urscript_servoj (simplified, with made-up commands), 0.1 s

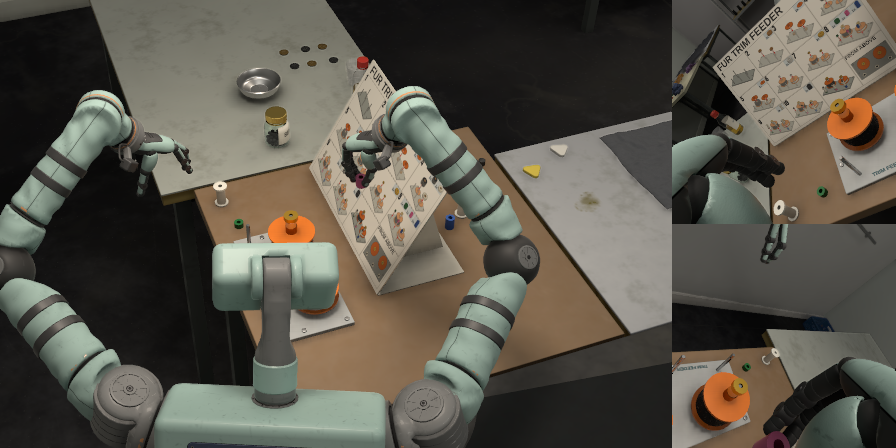R joints 123 57 -39 83 136 -118 47, 601 -105 281, 0 -1 -100, 61 79 -1, 11, tips 13 27 104, 18 50 105, 3 52 104. L joints 121 81 -52 86 142 -105 30, 610 244 252, -1 0 -100, -71 71 1, 81, tips 13 11 103, 18 -89 104, 4 -89 106. Torso joints 41. Base. Camera -750 -142 1428, 73 4 -68, 6 -100 0
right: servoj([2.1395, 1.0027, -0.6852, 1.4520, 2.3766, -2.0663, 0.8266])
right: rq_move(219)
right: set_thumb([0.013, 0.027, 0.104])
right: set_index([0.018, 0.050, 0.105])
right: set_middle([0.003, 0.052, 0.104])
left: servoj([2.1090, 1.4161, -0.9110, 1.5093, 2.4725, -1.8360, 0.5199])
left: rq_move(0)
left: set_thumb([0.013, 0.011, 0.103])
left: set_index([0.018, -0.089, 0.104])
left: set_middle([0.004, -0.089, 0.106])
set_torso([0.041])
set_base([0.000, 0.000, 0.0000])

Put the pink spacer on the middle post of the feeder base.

right: servoj([2.1144, 0.9061, -0.6970, 1.4991, 2.2898, -1.9841, 0.8310])
right: rq_move(255)
right: set_thumb([0.014, 0.037, 0.101])
right: set_index([0.018, 0.045, 0.103])
right: set_middle([0.004, 0.049, 0.103])
left: servoj([2.1080, 1.4165, -0.9107, 1.5098, 2.4724, -1.8350, 0.5193])
left: set_middle([0.004, -0.090, 0.106])
set_base([0.000, 0.000, 0.0001])
